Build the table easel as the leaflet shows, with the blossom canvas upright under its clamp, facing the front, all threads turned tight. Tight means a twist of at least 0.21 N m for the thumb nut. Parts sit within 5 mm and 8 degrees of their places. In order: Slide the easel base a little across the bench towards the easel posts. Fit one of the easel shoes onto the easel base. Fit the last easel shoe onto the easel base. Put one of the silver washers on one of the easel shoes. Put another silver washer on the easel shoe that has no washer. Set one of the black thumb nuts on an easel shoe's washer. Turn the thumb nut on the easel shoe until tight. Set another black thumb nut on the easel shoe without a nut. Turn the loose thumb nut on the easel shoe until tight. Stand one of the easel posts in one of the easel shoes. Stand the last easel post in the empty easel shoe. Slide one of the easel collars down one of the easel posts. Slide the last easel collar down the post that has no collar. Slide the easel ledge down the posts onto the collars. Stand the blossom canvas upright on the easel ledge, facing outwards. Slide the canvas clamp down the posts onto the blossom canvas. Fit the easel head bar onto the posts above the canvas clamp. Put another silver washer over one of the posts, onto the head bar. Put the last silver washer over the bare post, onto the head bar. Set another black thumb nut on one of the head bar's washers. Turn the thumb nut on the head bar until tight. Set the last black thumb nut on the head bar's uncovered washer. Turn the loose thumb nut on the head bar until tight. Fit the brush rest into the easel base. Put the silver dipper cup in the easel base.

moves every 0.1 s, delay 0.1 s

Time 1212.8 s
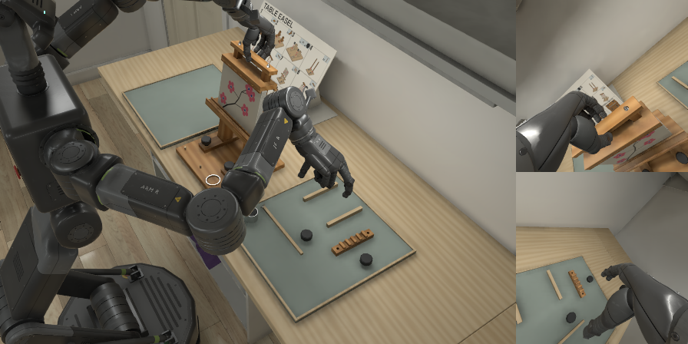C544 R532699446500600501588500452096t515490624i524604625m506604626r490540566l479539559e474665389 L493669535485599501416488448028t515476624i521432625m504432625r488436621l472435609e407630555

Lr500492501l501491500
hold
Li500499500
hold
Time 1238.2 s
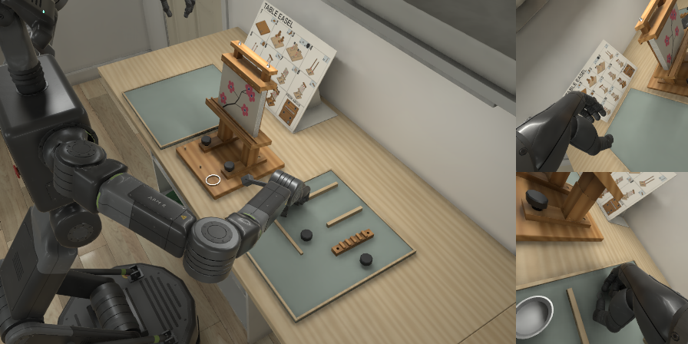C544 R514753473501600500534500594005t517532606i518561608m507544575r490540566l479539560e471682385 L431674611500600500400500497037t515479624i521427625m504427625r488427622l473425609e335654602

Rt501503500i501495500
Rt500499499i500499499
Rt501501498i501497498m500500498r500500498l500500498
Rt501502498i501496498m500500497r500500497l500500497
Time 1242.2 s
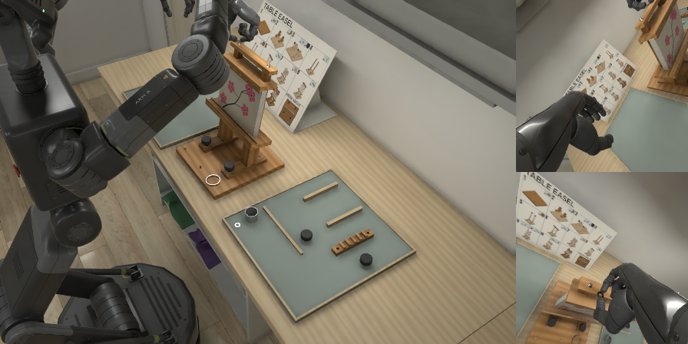C544 R481665547480597488592523532003t517534606i519559608m507545565r490542558l478541552e463633468 L430674611500600500400500497037t515479624i521427625m504427625r488427622l473425609e335654602

R503503506
hold
R500500498501500499500
hold
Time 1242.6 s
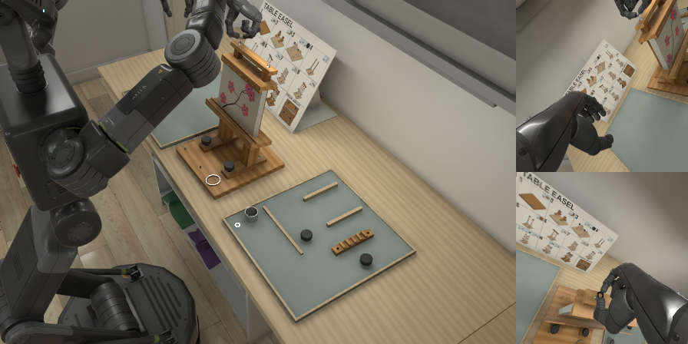C544 R482666552480597487593523530003t517534606i519559608m507545565r490542558l478541552e459634474 L431674611500600500400500497037t515479624i521427625m504427625r488427622l473425609e335654602

hold
Rt501503499i501495497r500501499
hold
R500499497
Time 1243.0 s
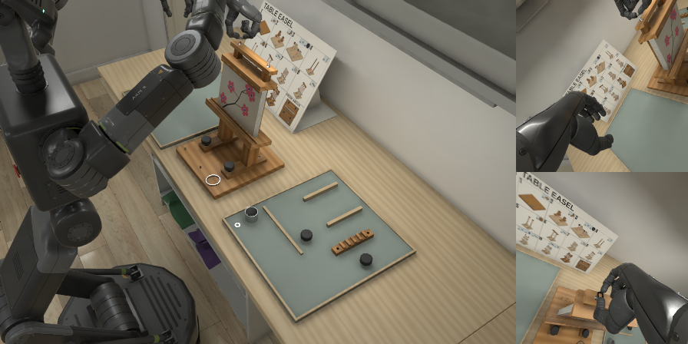C544 R482666552481597488593522530003t518534606i519559608m507545565r490542557l478541552e459634474 L430674611500600500400500498037t515479624i521427625m504427625r488427622l473425609e335654602

hold
hold
hold
R500499498
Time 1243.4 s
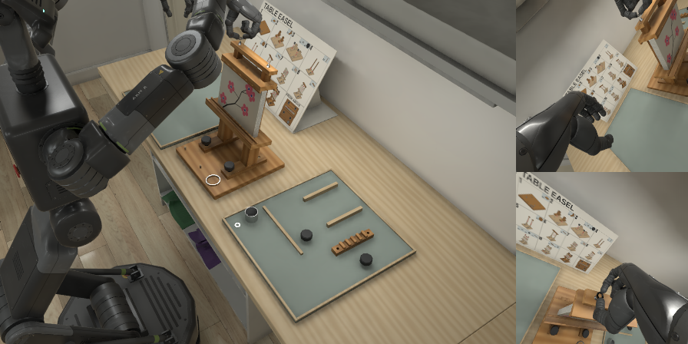C544 R482666552481597488593522530004t518533607i519558607m507545565r490542557l478541552e460634473 L430674611500600500400500497037t515479624i521427625m504427625r488427622l473425609e335654602

R500501497
R500503497500500499500
R500505496
R499504497
R498504497t500504498i500496499
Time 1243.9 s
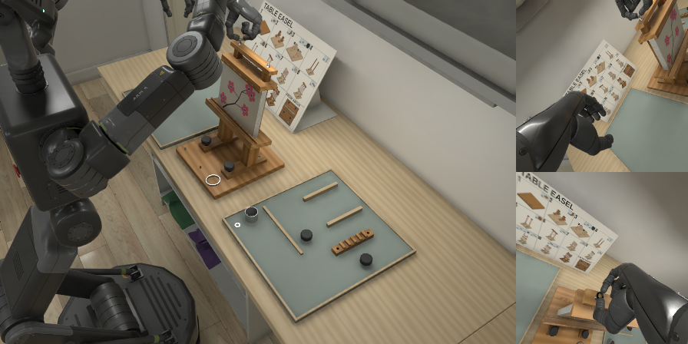C544 R483668552482598488593521530004t518533607i519558607m507545565r490542557l478541552e460635473 L430674611500600500400500497037t515479624i521427625m504427625r488427622l473425609e335654602

R498504498
R498504498
R499504498
hold
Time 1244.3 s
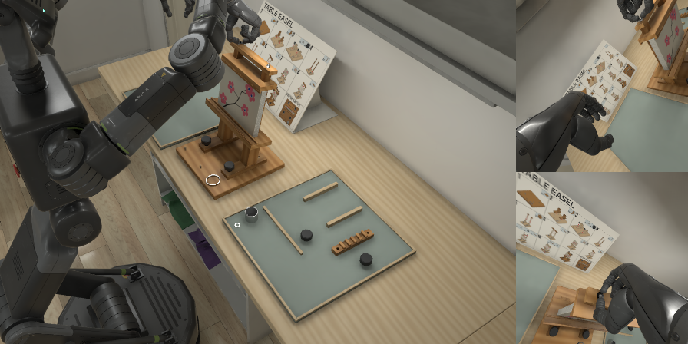C544 R482670551482598488593521530004t518533607i518558608m507545565r490542557l478541552e461635472 L430674611500600500400500498037t515479624i521427625m504427625r488427622l473425609e335654602

R500501497t500503498i500498498r500500501l500500501
Ri500498499m500499502r500499502
Rl501499502
Rm500499502r500499502
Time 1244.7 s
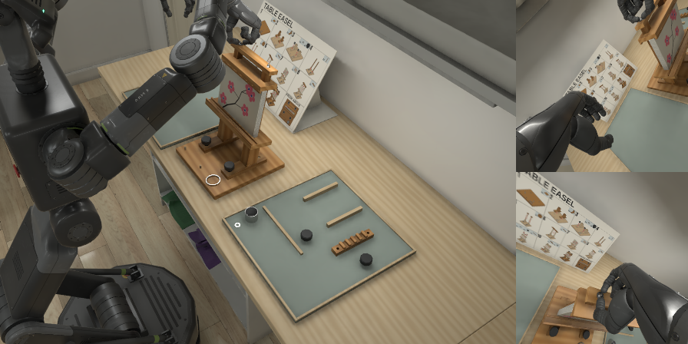C544 R482670551482598488593521530003t518533607i518558608m507544565r490542558l478541553e462636472 L430674611500600500400500497037t515479624i521427625m504427625r488427622l473425609e335654602

Rt500501499i500498499r500500501
Rt500501500i500499500m500501499r500501499l499501499
Rt500499500i500501500m500501499
Rt500498500i500502500
Rt500497500i500503500
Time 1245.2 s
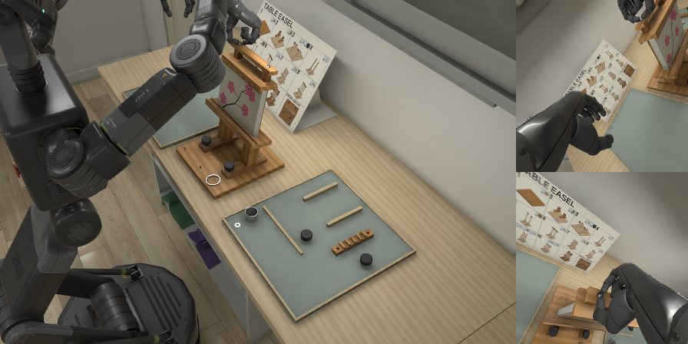C544 R482670551482598488593521530004t518533607i518558607m507544566r490542559l478541553e462636471 L430674611500600500400500497037t515479624i521427625m504427625r488427622l473425609e335654602

Rt500496500i499504500
Rt499492501i498509500m500499502r500500502l501499502
Rt499492501i498510500m500499505r500500503l501499503
Rm500500506r500498506l500500503
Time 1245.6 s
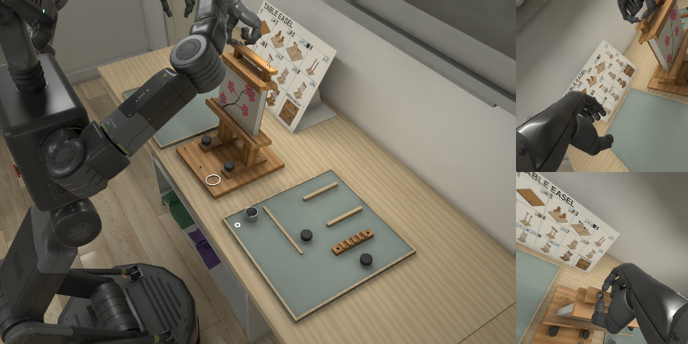C544 R482670551482598488593521530013t517526607i517565607m507544567r490542560l478540554e462636471 L430674611500600500400500498037t515479624i521427625m504427625r488427622l473425609e335654602

Rt500497500i500501501m500500505l500500503
Rt500500499i500498500m500500503
Rt500503499i500498500r500500502
Rm499500501l501500501
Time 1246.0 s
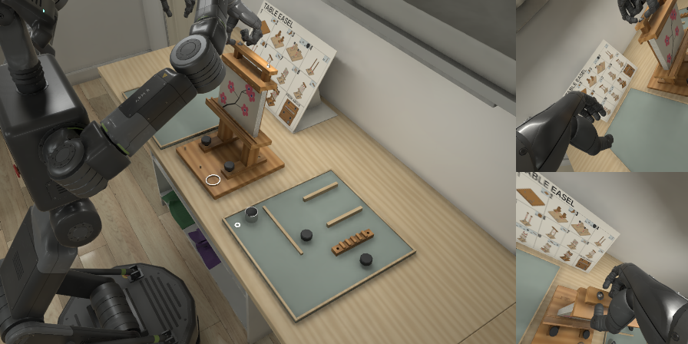C544 R482671551482598488593521530018t517523606i517568608m507543573r490540565l478540557e462636471 L430674611500600500400500497037t515479624i521427625m504427625r488427622l473425609e335654602

Rt500503500
Rm500500501
Rl500499501
R499498499t500497500i500503500
R500492499t499491501i499508500
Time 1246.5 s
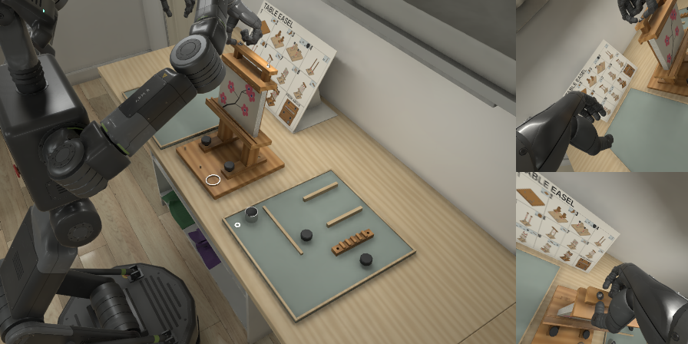C544 R482670551482598488593521530015t517526606i517568608m506543574r490540566l479540558e462636471 L430674611500600500400500497037t515479624i521427625m504427625r488427622l473425609e335654602

R501484498t498486505i498513505l500500501
R502478493500501500500t498485512i498516514
R500478486501502500500t499485515i499516516
R498479476501503500500t501488512e505486481
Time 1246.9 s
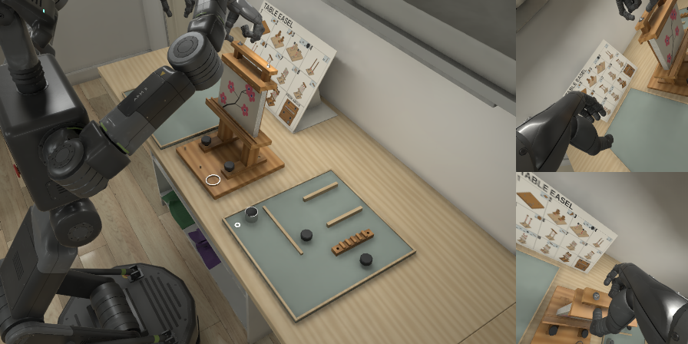C544 R483666551482598488593521530035t515513613i515582615m506543574r490540566l478539559e460634472 L430674611500600500400500497037t515479624i521427625m504427625r488427622l473425609e335654602

R496481466501504499500t501494506i500505504
R495484455500506499500t501498502i500501501
R494490447500507500500t501499500
R493499442500508500500t499499500e515487446
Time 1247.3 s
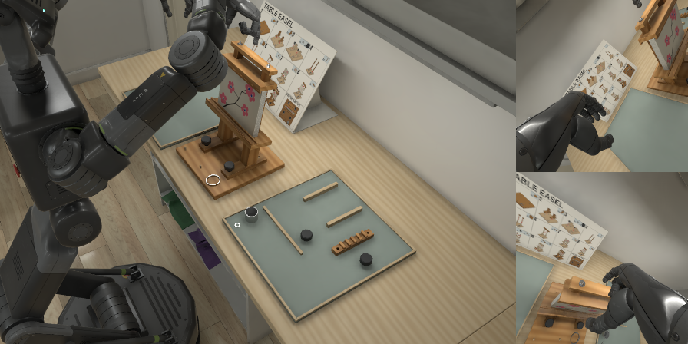C544 R481659540482598490595520525052t516502625i515594626m506543574r490540566l478539560e464629461 L430674611500600500400500498037t515479624i521427625m504427625r488427622l473425609e335654602

R492508439500509500500e513489443
R491517439500511500500e511494444
R491524441501512500500e508497446
R492530445501513500500e505499450
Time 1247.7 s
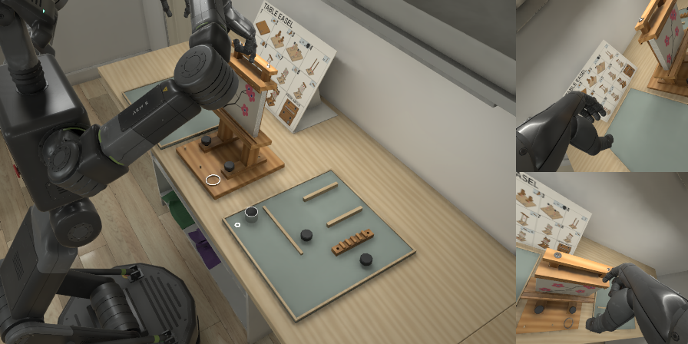C544 R478661518482598493597519514053t515501625i515593626m506543574r490540566l478539560e470626440 L430674611500600500400500498037t515479624i521427625m504427625r488427622l473425609e335654602

R492534447500514500500e505505455
R492539450500515500500e506512461
R493542452500516500500e506515465
R494544455501515500500
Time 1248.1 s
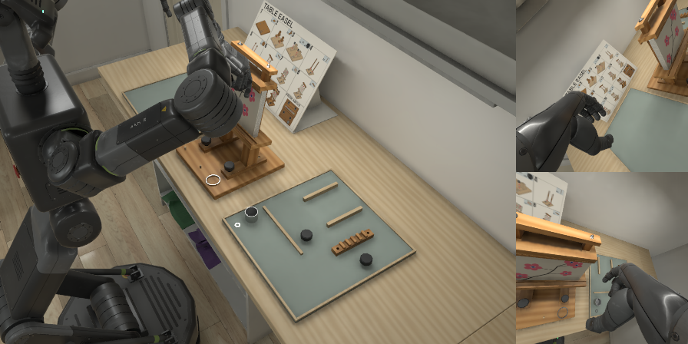C544 R476672501482598497598518499053t515501625i515593626m506543574r490540566l478539560e472627422 L430674611500600500400500497037t515479624i521427625m504427625r488427622l473425609e335654602

R494546457501515500500
R494548460500514500500
R494549463500514500500
R495552465500513500500
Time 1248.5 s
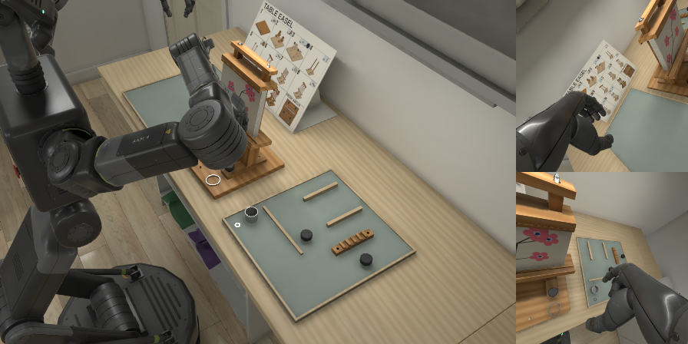C544 R473692483482598503596518478053t515501625i515593626m506543574r490540566l478539560e474635410 L430674611500600500400500498037t515479624i521427625m504427625r488427622l473425609e335654602

R495553467501512499500e504524483
R495554469501510499500e504525484
R495554472501509499500e504526488
R496556475500508500500e506533491
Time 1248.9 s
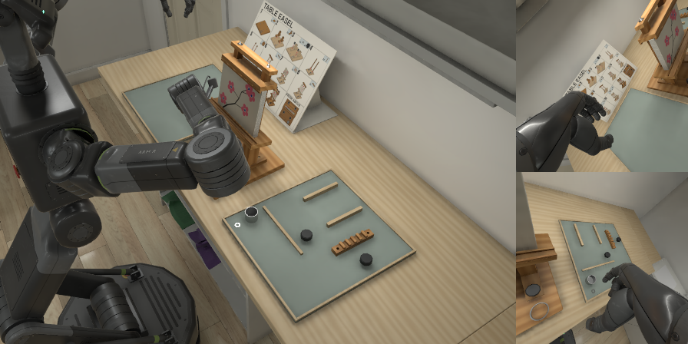C544 R471712471484598506591517463053t515501625i515593626m506543574r490540566l478539560e476644403 L430674611500600500400500497037t515479624i521427625m504427625r488427622l473425609e335654602

R497555479500507500500e506535494
R498545485500505500500
R498534491500503500500
R499519496500502500500
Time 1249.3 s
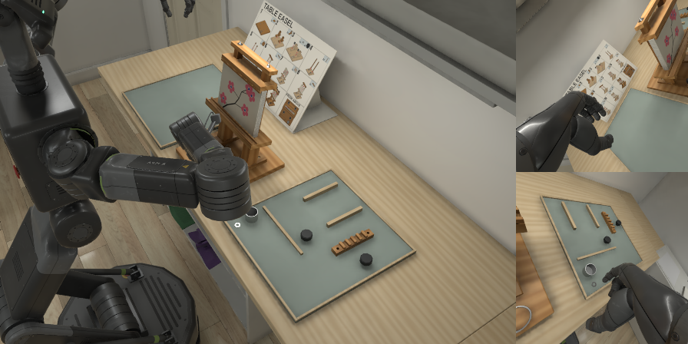C544 R470732463484598508587517455053t515501625i515593626m506543574r490540566l478539560e478656400 L430674611500600500400500497037t515479624i521427625m504427625r488427622l473425609e335654602

hold
hold
hold
hold
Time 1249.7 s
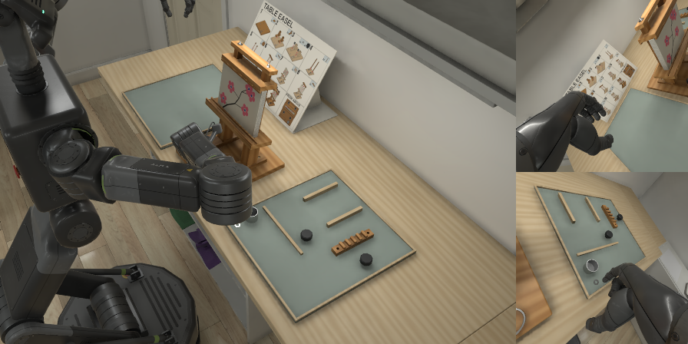C544 R469737462484598508587518453053t515501625i515593626m506543574r490540566l478539560e479659400 L430674611500600500400500497037t515479624i521427625m504427625r488427622l473425609e335654602

hold
R500499500
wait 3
R500509500
R500518501501500499500
R500523500
R500519500
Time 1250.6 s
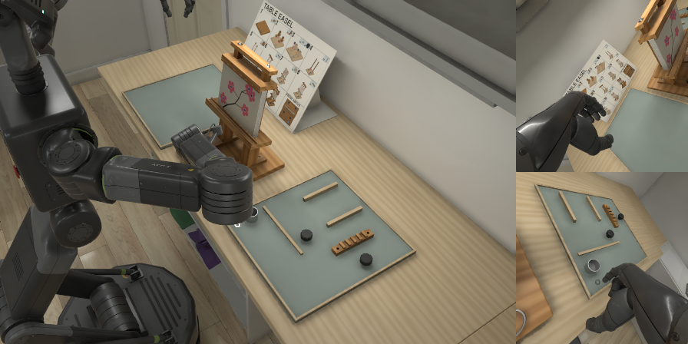C544 R470740463485598508587517453053t515501625i515593626m506543574r490540566l478539560e479661402 L430674611500600500400500497037t515479624i521427625m504427625r488427622l473425609e335654602

R500513500
R500509499
R500504499
hold
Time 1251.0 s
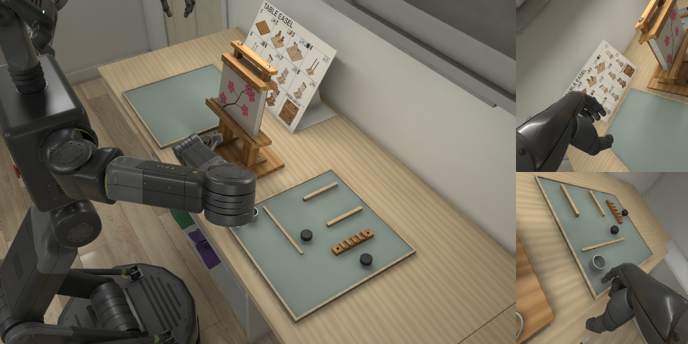C544 R470746463485599509587517453053t515501625i515593626m506543574r490540566l478539560e480664403 L430674611500600500400500497037t515479624i521427625m504427625r488427622l473425609e335654602

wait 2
R499501499500500501500
Ri501501500
R502501498
R505501497
R509501496
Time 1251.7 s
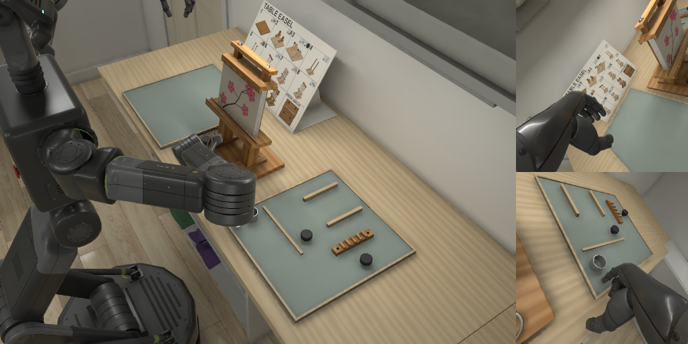C544 R470747463486599508587517453053t515501625i515593625m506543574r490540566l478539560e480665403 L430674611500600500400500497037t515479624i521427625m504427625r488427622l473425609e335654602

R510501495
R511500495
R510500496
R508500497
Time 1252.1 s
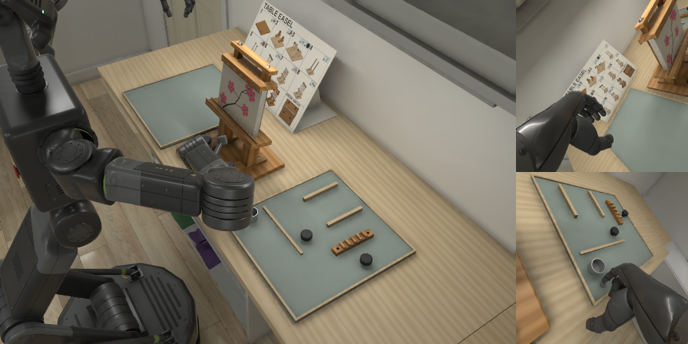C544 R473747462485599509587517453052t515501625i515592626m506543574r490540566l478539560e479664400 L430674611500600500400500497037t515479624i521427625m504427625r488427622l473425609e335654602

hold
Ri500504499
hold
Ri499504499
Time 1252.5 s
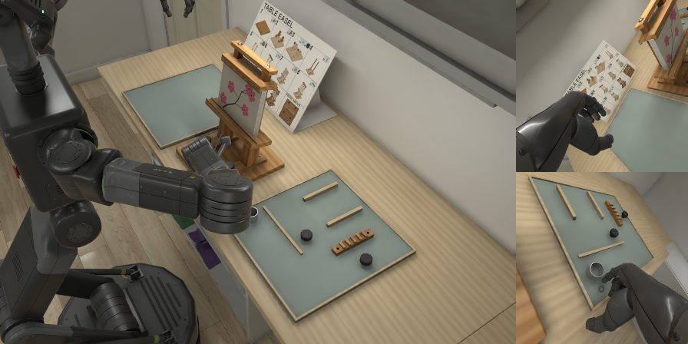C544 R475747461485599509587517453052t515501625i515592626m506543574r490540566l478539560e479664399 L430674611500600500400500497037t515479624i521427625m504427625r488427622l473425609e335654602

R500499499
R500492499
R500484499
R500479499i500499501
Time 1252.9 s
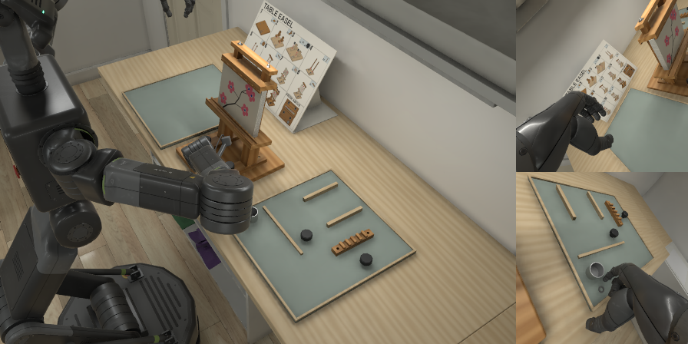C544 R475746461485598509587517453054t515501625i515595625m506543574r490540566l478539560e478664399 L430674611500600500400500497037t515479624i521427625m504427625r488427622l473425609e335654602

R499482499i501498501
R499488500
hold
hold
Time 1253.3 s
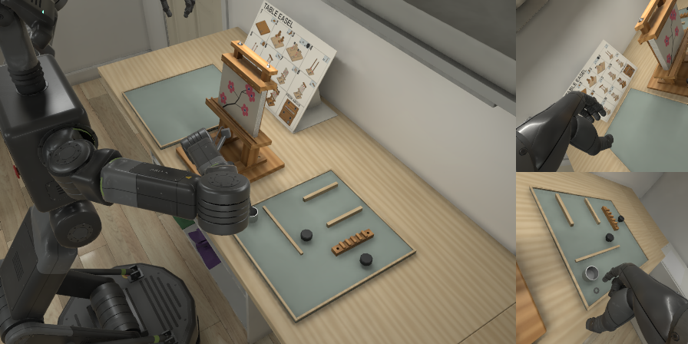C544 R475740461485598509587517453053t515501625i515594626m506543574r490540566l478539560e477662397 L430674611500600500400500497037t515479624i521427625m504427625r488427622l473425609e335654602

R500499499
hold
Rt500503499i499495498
R500500499500501499500t501507495i500490490
R501500498499501499500t500511487i500488484
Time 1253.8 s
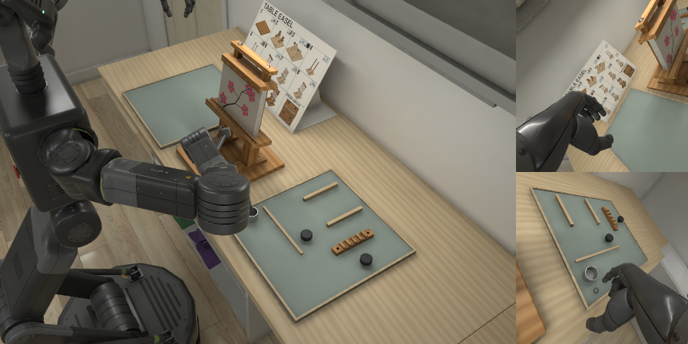C544 R475739461485598509587517453049t515503624i515589624m506543574r490540566l478539560e477661397 L430674611500600500400500497037t515479624i521427625m504427625r488427622l473425609e335654602

R501501498499502498500t500511484i501490485
R502501497499502498500t500509487i501490492
R502501497498502497500t501511493i501490497
R502501496498503497500t501510498i501490500
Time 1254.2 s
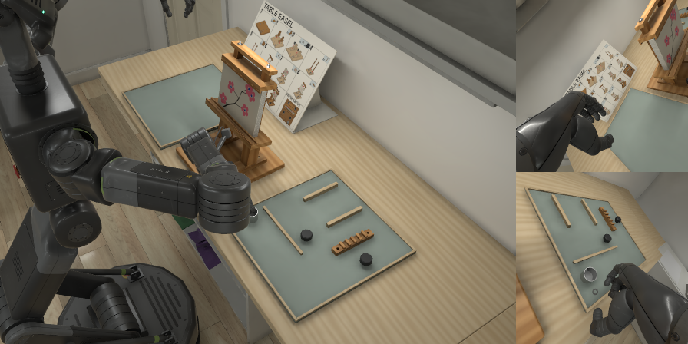C544 R476740460488599508586515451027t516517608i516574608m506543574r490540566l478539560e478662397 L430674611500600500400500497037t515479624i521427625m504427625r488427622l473425609e335654602

R502501496498503497500t502511500i501495500
R503502495498504497500i501495500
R503502495497504496500t501505500
R503502495497504496500t499494499i500496499m500500499l501500499
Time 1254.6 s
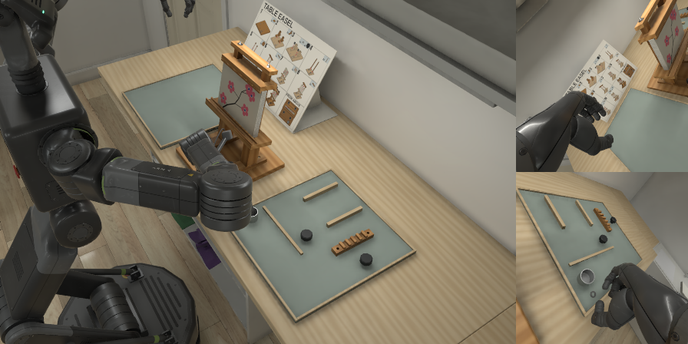C544 R477741459492600505584510447011t518529607i518566608m506543574r490540566l478539560e478662399 L430674611500600500400500497037t515479624i521427625m504427625r488427622l473425609e335654602

R503502496498503496500t499496499i500498500m499500500l501500500e502497508
R503501497498503496500t500501500e503498507
R502501497498503497500t501503500m500500501
R501501497498502498500t501504500
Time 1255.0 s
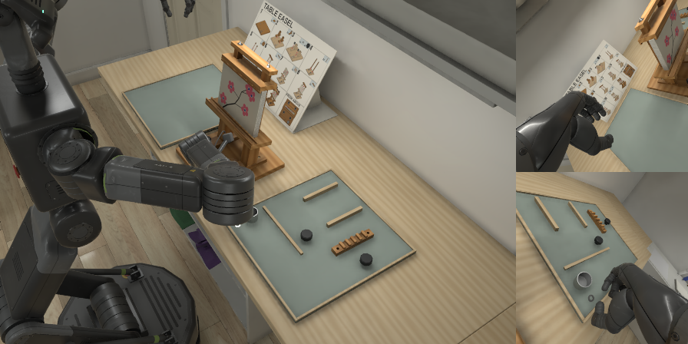C544 R479742457497600502582503443011t517527607i518563608m506543574r490540566l479539559e479662402 L430674611500600500400500497037t515479624i521427625m504427625r488427622l473425609e335654602

R502501497499502498500t500501499i500498499m500500499r500500499
Rt500502500i499500500m500501500r500499500
R501500498499501499500i500501500r500500501
R500500498499501499500i500501500m500500501r500500501
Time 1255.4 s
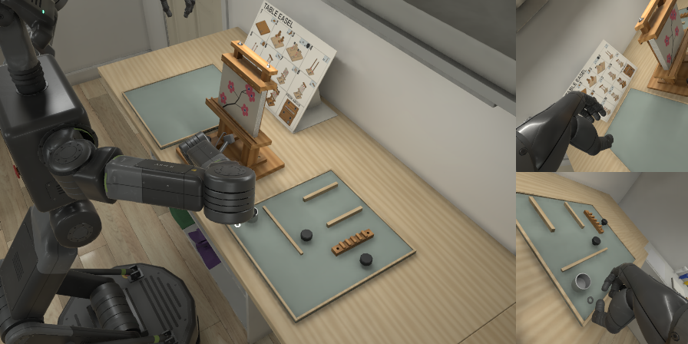C544 R479742457499600501581501441009t518530606i518563608m506544574r490540566l479539560e480663403 L430674611500600500400500497037t515479624i521427625m504427625r488427622l473425609e335654602

hold
hold
hold
R499510499
R499520499501500500500
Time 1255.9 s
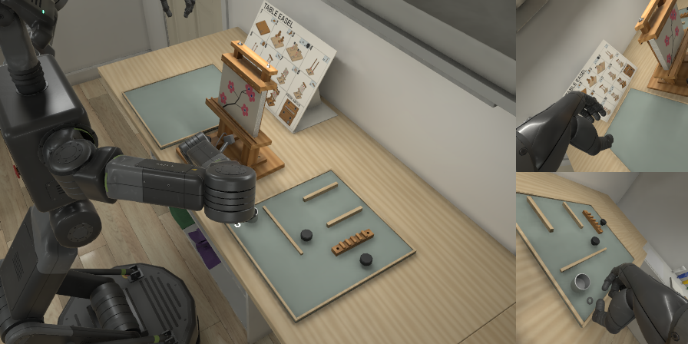C544 R480742456500600500580500440008t518531606i518564608m506543575r490540567l479539560e480663404 L430674611500600500400500497037t515479624i521427625m504427625r488427622l473425609e335654602

R500525499
R500522500
R500517500e501515502
R499512500e500515499
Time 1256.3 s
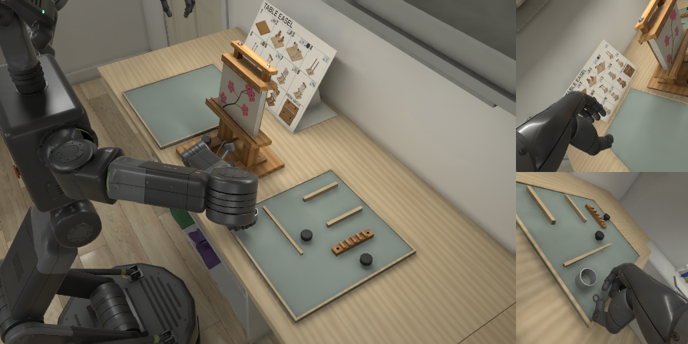C544 R480750456500600500580500440008t518531606i518564608m506543575r490540567l479539560e481667405 L430674611500600500400500497037t515479624i521427625m504427625r488427622l473425609e335654602

hold
hold
R500500499
hold
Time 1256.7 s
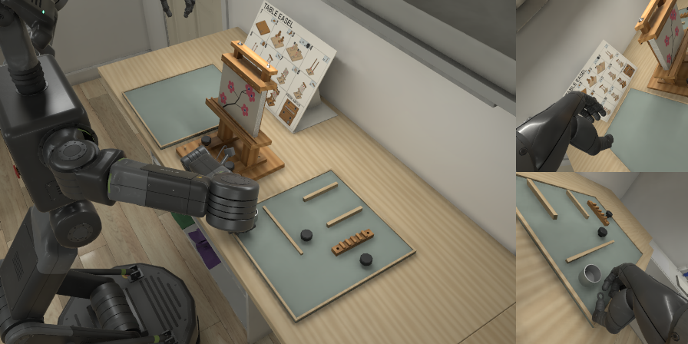C544 R479754456500600501580500440008t518531606i518564607m506543575r490540567l479539560e481671405 L430674611500600500400500497037t515479624i521427625m504427625r488427622l473425609e335654602

Rt500499500i500500501
Rt500505500i500496501
hold
Rt500504500i501495500
Ri501495500
Ri500497500
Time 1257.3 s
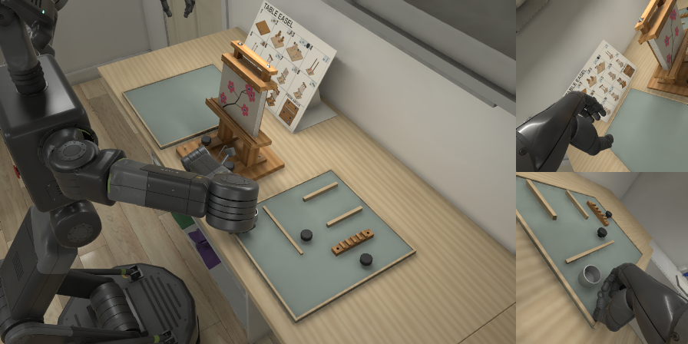C544 R480753456500600501580500440003t518535606i518561608m506543574r490540567l479539560e481671405 L430674611500600500400500498037t515479624i521427625m504427625r488427622l473425609e335654602

Rt500499499i500498499m500500499r500500499l500500499
Rt500501498i500497498m500500497r500500497l500500497
hold
Rt501503499i501496499m500500497r500500497l501500497
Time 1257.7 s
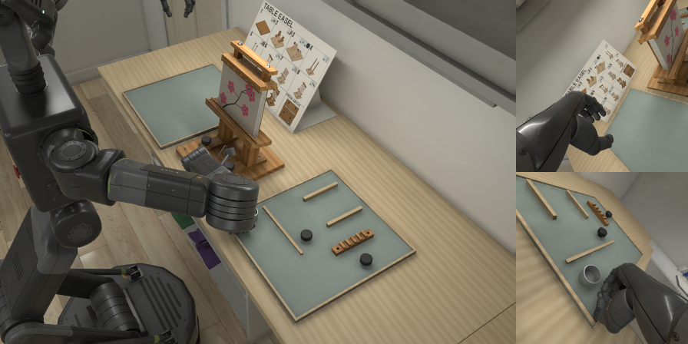C544 R480753456500600501580500440003t517534606i518560607m506543573r490540565l479539558e481671405 L430674611500600500400500497037t515479624i521427625m504427625r488427622l473425609e335654602

R499499499m500500497r500500497
Rm500500497r500500497l500500498
Rm500500497r500500497l500500498
Rt500504498m500500497l500500498
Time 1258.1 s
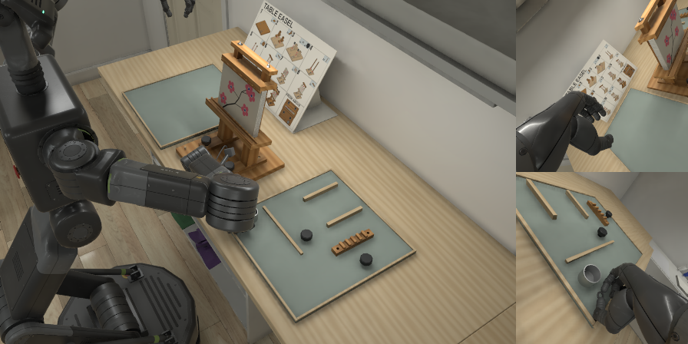C544 R479753456500600501580500440003t518534606i519559608m506543569r490540561l479540555e481671405 L430674611500600500400500497037t515479624i521427625m504427625r488427622l473425609e335654602

hold
R500495500m500501498r500501498l500501499
R500491500
R500487499
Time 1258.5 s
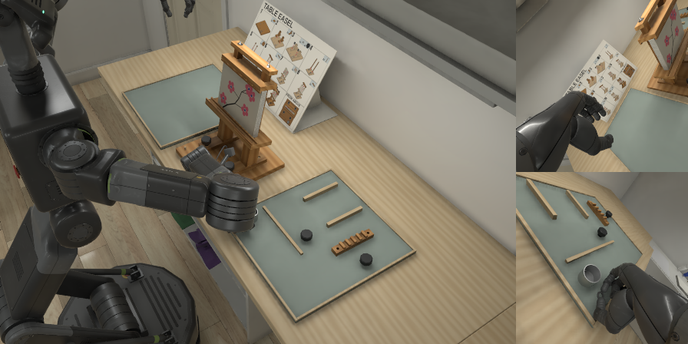C544 R479753456500600501580500440003t517534606i519559608m506544566r490540559l479540553e481671405 L430674611500600500400500497037t515479624i521427625m504427625r488427622l473425609e335654602

R500485499t501503499m500500499r499502499l500501499
R501480502500498500500t501502499i500497498m500500501r499501500l500501500
R502474506500497501500i500497499r500501501l500500501
R505462513500494501500m500500502r500500502e499479500
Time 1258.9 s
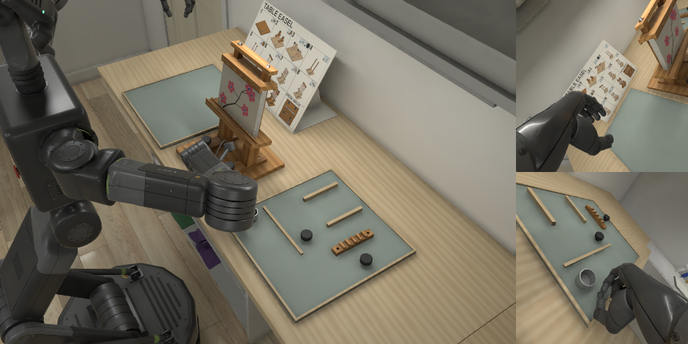C544 R480748457500600501581500441003t518534606i518559608m506544565r490542558l478541552e480668403 L430674611500600500400500497037t515479624i521427625m504427625r488427622l473425609e335654602

R507453519500492502500l501499502e498473503
R509446524500490502500e498469504
R510445526500489503500e497471506
R510445528500487503500e497473506
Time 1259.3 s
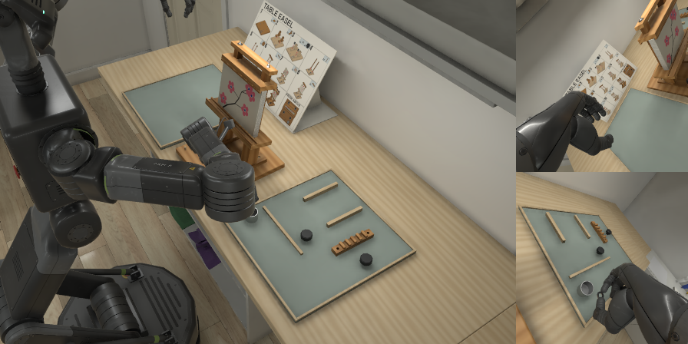C544 R482732463498600501586502449003t518534606i518559608m506544567r490542560l479540555e480659404 L430674611500600500400500497037t515479624i521427625m504427625r488427622l473425609e335654602

R510446529499485503500e497474508
R511447530499483504500e496474509
R512446531500481504500
R512448532500480504500
